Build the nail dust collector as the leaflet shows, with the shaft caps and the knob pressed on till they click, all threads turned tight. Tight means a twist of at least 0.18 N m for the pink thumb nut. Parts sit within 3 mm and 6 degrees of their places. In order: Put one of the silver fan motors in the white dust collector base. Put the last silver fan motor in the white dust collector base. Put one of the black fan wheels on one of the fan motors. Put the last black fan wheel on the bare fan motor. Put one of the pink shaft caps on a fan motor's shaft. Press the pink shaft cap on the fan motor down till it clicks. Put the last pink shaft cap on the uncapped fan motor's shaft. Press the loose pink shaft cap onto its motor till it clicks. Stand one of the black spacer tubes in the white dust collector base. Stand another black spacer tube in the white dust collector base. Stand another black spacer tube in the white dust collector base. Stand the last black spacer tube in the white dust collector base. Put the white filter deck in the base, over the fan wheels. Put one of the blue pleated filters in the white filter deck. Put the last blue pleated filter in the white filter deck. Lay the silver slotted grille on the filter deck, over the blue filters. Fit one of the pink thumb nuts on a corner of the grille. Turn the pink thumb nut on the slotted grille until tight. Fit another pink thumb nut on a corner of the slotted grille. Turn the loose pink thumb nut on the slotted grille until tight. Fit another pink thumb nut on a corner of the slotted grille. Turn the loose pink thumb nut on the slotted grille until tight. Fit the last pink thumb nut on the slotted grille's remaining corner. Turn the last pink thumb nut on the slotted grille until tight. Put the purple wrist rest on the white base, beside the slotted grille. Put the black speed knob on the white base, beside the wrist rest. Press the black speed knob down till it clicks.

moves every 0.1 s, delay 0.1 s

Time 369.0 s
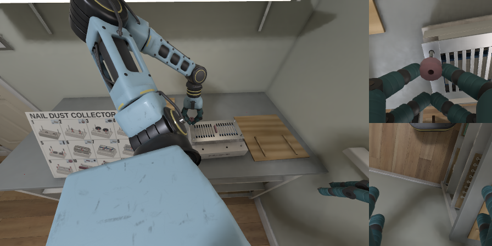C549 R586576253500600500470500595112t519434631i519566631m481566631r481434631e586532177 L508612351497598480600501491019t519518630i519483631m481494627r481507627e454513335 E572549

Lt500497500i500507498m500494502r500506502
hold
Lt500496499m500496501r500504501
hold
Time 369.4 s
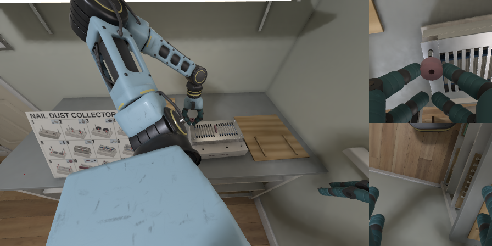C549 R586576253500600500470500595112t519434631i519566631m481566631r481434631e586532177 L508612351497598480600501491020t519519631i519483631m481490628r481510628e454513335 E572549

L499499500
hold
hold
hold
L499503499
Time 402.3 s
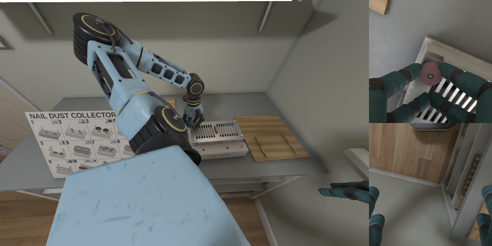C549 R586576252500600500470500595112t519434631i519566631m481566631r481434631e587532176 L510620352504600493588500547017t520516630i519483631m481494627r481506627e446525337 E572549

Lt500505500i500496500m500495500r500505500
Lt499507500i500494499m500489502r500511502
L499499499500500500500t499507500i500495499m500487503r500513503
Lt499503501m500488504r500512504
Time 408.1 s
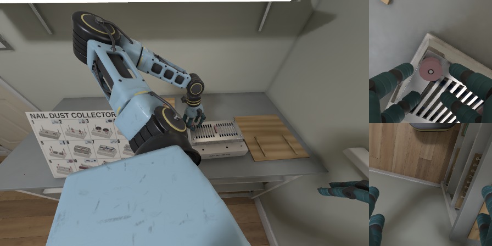C549 R586576253500600500470500595112t519434631i519566631m481566631r481434631e586532177 L511620352505600493582500558039t519528631i519473631m481479630r481521630e445525337 E572549

Lm500496501r500504501
hold
hold
L502499501500478500500m500499500
L504499504500456500500
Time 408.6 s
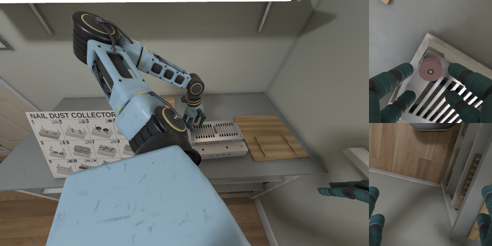C549 R586576253500600500470500595112t519434631i519566631m481566631r481434631e586532177 L511620352505600493582500558038t519527631i519473631m481474631r481526631e445525337 E572549

L505498506500439500500
L504498507500437500500t500494500i500506500m500506500r500494500
L502499505500454500500t500488500i500512500m500512500r500488500
L501499502t500487500i500512500m500512500r500488500
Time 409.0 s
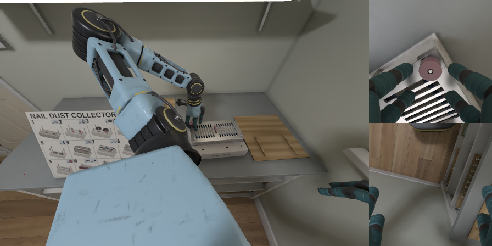C549 R586576253500600500470500595112t519434631i519566631m481566631r481434631e586532177 L512620354508600496538500592037t519526631i519473631m481474631r481526631e446523337 E572549

Lt500488500i500513500m500512500r500488500
Lt500495497i500508497m500507497r500493497
Lt500485492i500523489m500519490r500481490
Lt500476486i500535477m500529480r500471480
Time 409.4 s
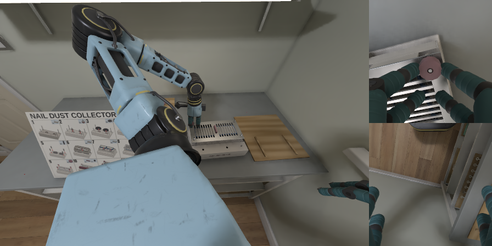C549 R586576253500600500470500595112t519434631i519566631m481566631r481434631e586532177 L513619355509600498517500598020t519517632i519482632m481487631r481513631e447522337 E572549

Lt500475486i500536477m500528481r500472481
Lt500473486i500538476m500525483r500475483
hold
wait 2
L499498497501513500500
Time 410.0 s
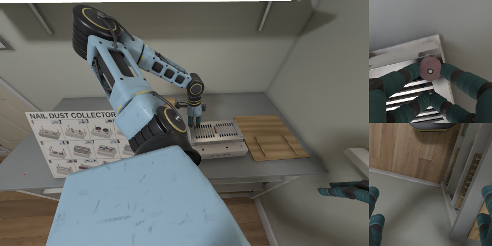C549 R586576252500600500470500595112t519434631i519566631m481566631r481434631e586532176 L513620355509600498517500598017t519516630i519483631m481495626r481505626e447522337 E572549

L498498495501526500500
L497498493501537500500
L496498493500539500500
L497498495500530500500
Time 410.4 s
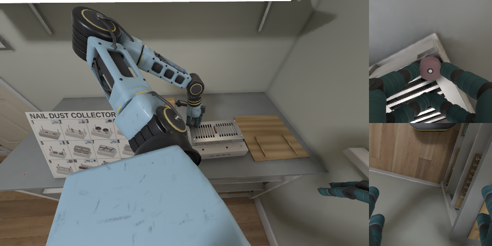C549 R586576253500600500470500595112t519434631i519566631m481566631r481434631e586532177 L512620353508600496544500590017t520516630i519483631m481495626r481505626e446523337 E572549

hold
hold
hold
hold
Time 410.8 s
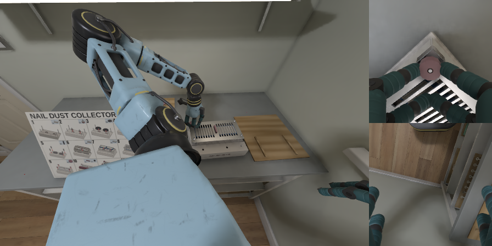C549 R586576253500600500470500595112t519434631i519566631m481566631r481434631e586532177 L512620353507600494561500580017t520516630i519483631m481495626r481505626e446524337 E572549

Lt498474487i501539475
hold
hold
Lt499485494i501524489m500514492r500486492
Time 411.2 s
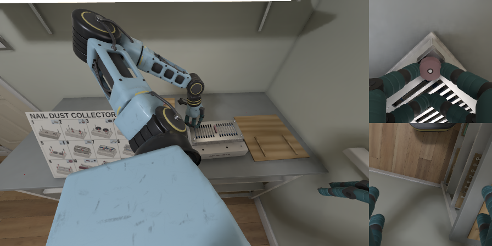C549 R586576253500600500470500595112t519434631i519566631m481566631r481434631e586532177 L512620353507600494561500579017t520516630i519483631m481495626r481505626e446524337 E572549

Lt500499499i500502499m500501499r500499499
Lt501502500i500498500m500498500r500502500
L499499498t501504500i500496500m500496500r500504500
Lt500506500i500495499m500491501r500509501
Lt499507500i500495499m500488503r500512503
Lt499503501i500497500m500488504r500512504
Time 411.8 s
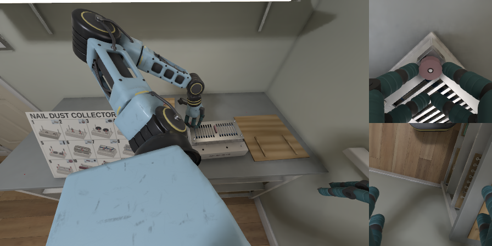C549 R586576253500600500470500595112t519434631i519566631m481566631r481434631e586532177 L512620353507600495561500579028t520522630i519478631m481489627r481511627e446524337 E572549

Lm500490503r500510503
L499494499t499500500i500499500m500492502r500508502
L499483499t499501500i500499500
L496476505500498500500
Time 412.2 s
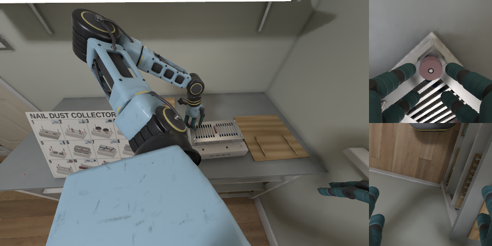C549 R586576253500600500470500595112t519434631i519566631m481566631r481434631e586532177 L512619353507600495561500579032t519524631i519476631m481478630r481521630e446524337 E572549

L491477516500494500500
L485483530500487500500
L478487544500478500500
L474490552500471500500
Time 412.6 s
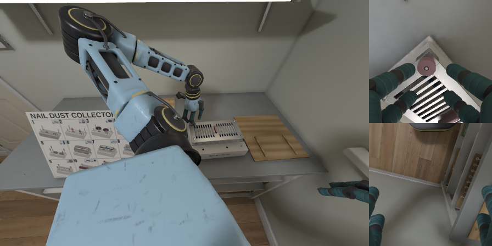C549 R586576253500600500470500595112t519434631i519566631m481566631r481434631e586532177 L510612357507600495556500583034t518525631i519475631m481476631r481524631e443522334 E572549

L470491556500468500500r500501500
L468495557501467500500
L467499557501466500500
L464506555501466501500
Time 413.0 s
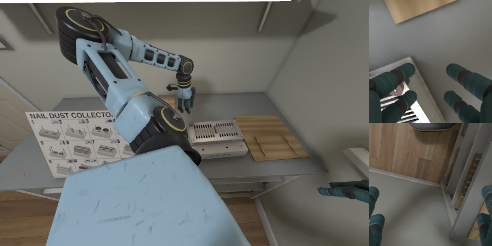C549 R586576253500600500470500595112t519434631i519566631m481566631r481434631e586532177 L501610375509600497525501597034t518525631i519475631m481476631r481525631e442522333 E572549

L462513551501466501500
L460520547501466501500
L458525544501466501500
L458528543501465501500
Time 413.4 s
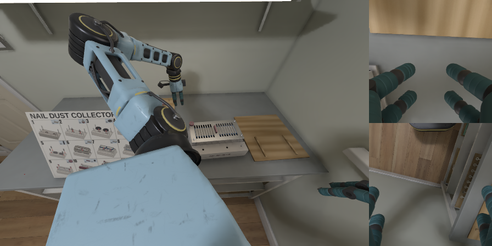C549 R586576253500600500470500595112t519434631i519566631m481566631r481434631e586532176 L488614395509600500482501598034t518525631i519475631m481476631r481525631e444527337 E572549

L458528544501465501500
L459528545502466501500
L460527544502467501500
L465526540502472501500
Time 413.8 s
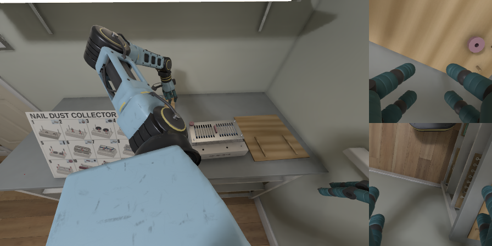C549 R586576252500600500470500595112t519434631i519566631m481566631r481434631e586532176 L476623408508600503450502586034t518525631i519475631m481475631r481525631e447533342 E572549

L472523532501482501500
L481517522501491501500
L490510512
hold
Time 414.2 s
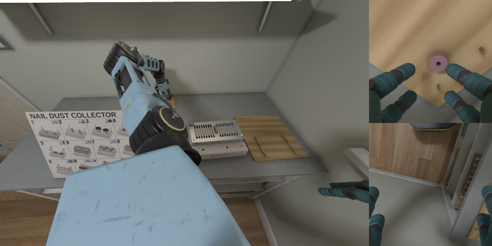C549 R586576252500600500470500595112t519434631i519566631m481566631r481434631e586532176 L466631420507600505430502571034t518525631i519475631m481475631r481525631e453543348 E572549

hold
hold
L500500499501500500500
hold
